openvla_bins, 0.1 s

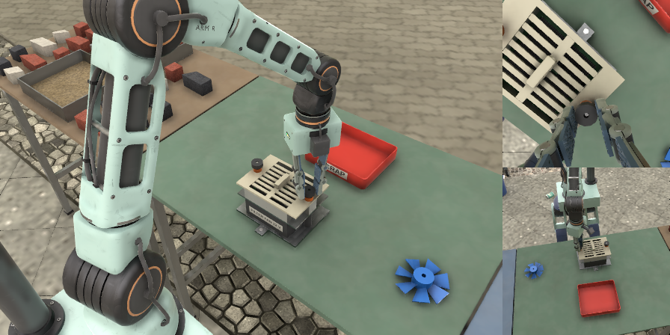R 124 40 947, 5 73 68, 96 -23 17, 26. Base. Camera 812, -6 -73 -68

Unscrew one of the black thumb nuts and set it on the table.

128 128 128 125 95 97 31 128 128 128
